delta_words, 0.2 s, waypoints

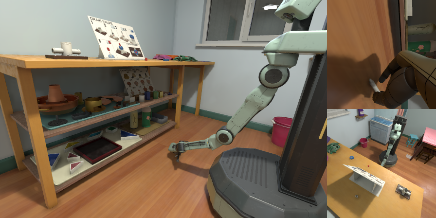R 160 807 1227, 42 72 56, -80 0 60, 15, tips 19 32 149, 20 80 150, 8 52 89, -14 48 79. Base. Camera 836, 2 31 95, 100 -5 0

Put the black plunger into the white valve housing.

R left 1 down 14 tipaway 0 close 1t500500500i499500500m500500500r500500500 B500500500
